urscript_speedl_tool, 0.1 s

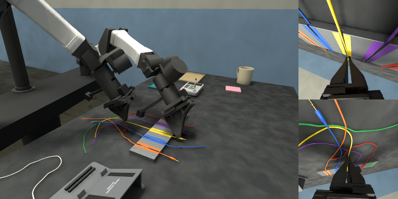R -81 334 594, 53 84 -4, 46 -25 85, 1. L 98 340 508, 47 67 -57, 44 39 81, 5. Camera 361, 1 40 92, 100 -2 0

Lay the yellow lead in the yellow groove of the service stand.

speedl(in_tool([0.005, -0.007, 0.020, 0.00, 0.00, 0.00]), a=5) # right
rq_move(255) # right
speedl(in_tool([-0.007, -0.001, 0.005, 0.02, -0.04, 0.00]), a=5) # left
rq_move(245) # left
